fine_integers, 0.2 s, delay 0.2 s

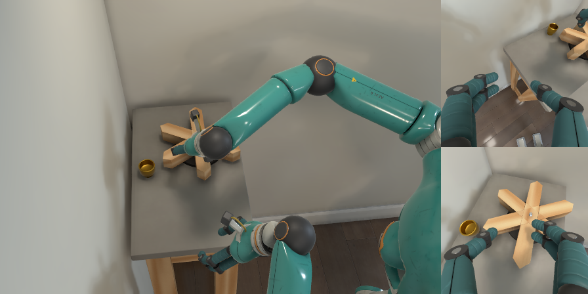R 681 -185 106, 41 -54 -74, -78 -63 2, 57, tips 0 -37 145, 12 37 146, -12 36 146. L 541 111 150, 66 -17 -74, -25 -97 0, 54, tips 0 36 145, 12 -35 147, -12 -35 147. Base. Camera 417 574 1047, 15 -62 -77, -97 -24 0
68105,-18479,10628,23979,-11416,9239,5678,0,-3745,14510,1151,3656,14649,-1152,3630,14634,54107,11073,14999,28246,-3547,11042,5360,0,3590,14525,1152,-3503,14675,-1151,-3457,14690,0,0,0

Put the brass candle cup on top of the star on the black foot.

72161,-16221,11218,28020,-4533,10114,5709,0,-3767,14511,1152,3650,14655,-1151,3662,14638,54120,11067,14995,28253,-3544,11039,5455,0,3615,14528,1152,-3491,14678,-1152,-3528,14691,6,-7,0
